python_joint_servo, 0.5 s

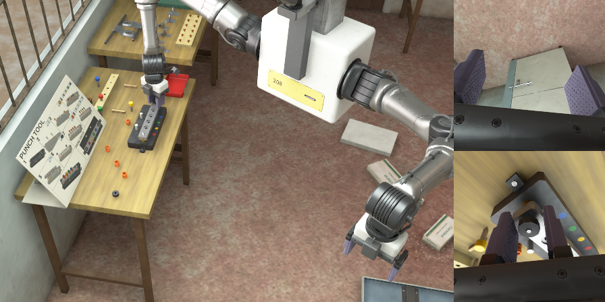R joints -20 116 -52 124 -121 16 -133, 178 -542 69, 0 0 -100, -2 100 0, 32. L joints 123 53 -119 63 108 -98 6, 577 511 436, 0 0 -100, 0 100 0, 94. Torso joints 366. Base. Camera 1327 685 1428, -57 -44 -70, -62 78 2
right.servo_j([-0.355, 2.032, -0.912, 2.163, -2.104, 0.280, -2.322])
right.gripper.move(0.032)
left.servo_j([2.154, 0.924, -2.068, 1.099, 1.880, -1.711, 0.111])
left.gripper.move(0.094)
torso.move(0.366)
base.move(0.000, 0.000, 0.000)

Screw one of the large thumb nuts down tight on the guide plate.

right.servo_j([-0.368, 2.036, -0.905, 2.163, -2.114, 0.274, -2.351])
right.gripper.move(0.000)
